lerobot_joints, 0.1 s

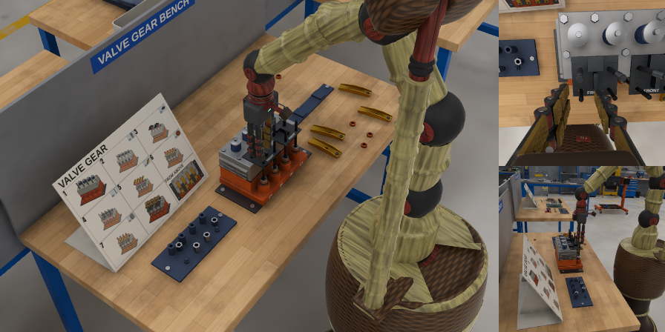R joints -6 -3 29 110 -1 44 -3, 474 45 202, 0 -1 -100, 16 -99 1, 39. Torso joints 190. Base. Camera -424 941 1451, 50 -47 -72, -70 -71 -2
{"j1.pos": -6.1, "j2.pos": -2.9, "j3.pos": 28.9, "j4.pos": 109.7, "j5.pos": -1.1, "j6.pos": 44.3, "j7.pos": -2.6, "grip.pos": 29, "t1.pos": 190.1, "forward.pos": 0.0, "left.pos": 0.0, "turn_left.pos": 0.0}

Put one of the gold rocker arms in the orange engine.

{"j1.pos": -3.0, "j2.pos": -5.5, "j3.pos": 28.3, "j4.pos": 111.6, "j5.pos": -1.1, "j6.pos": 45.6, "j7.pos": -5.6, "grip.pos": 29, "t1.pos": 190.1, "forward.pos": 0.2, "left.pos": -0.1, "turn_left.pos": 0.0}
